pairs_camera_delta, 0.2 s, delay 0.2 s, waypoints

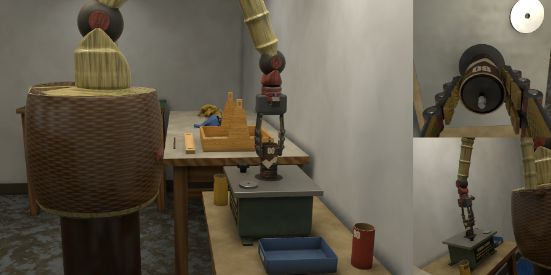R 204 39 1350, 0 98 20, -100 1 -6, 54. Base. Camera 574, 0 -98 -20

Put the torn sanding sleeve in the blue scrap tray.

position x=+0 y=-30 z=-6 rotation rx=-0.5 ry=+0.0 rz=+0.3 grip=-4 | base forward=+0 left=+0 turn_left=+0.0
